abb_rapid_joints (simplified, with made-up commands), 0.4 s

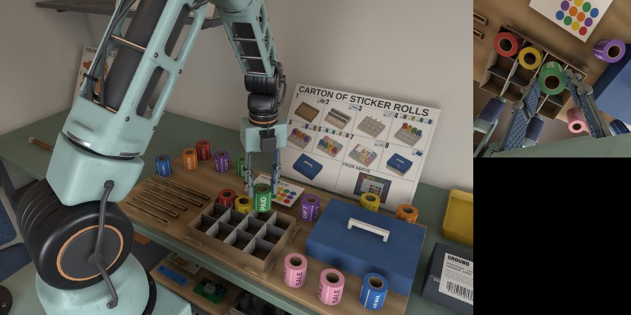R joints 15 31 21 111 -16 41 -32, 488 11 145, 0 0 -100, 73 -68 0, 47. Torso joints 381. Base. Camera -111 -341 664, 69 49 -53, 57 -82 -3
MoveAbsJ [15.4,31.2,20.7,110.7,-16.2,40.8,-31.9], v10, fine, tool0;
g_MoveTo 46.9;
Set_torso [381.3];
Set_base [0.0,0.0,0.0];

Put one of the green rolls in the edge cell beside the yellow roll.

MoveAbsJ [14.8,33.2,19.9,110.5,-17.0,39.0,-31.4], v50, fine, tool0;
g_MoveTo 35.1;
Set_base [0.0,-0.2,0.0];
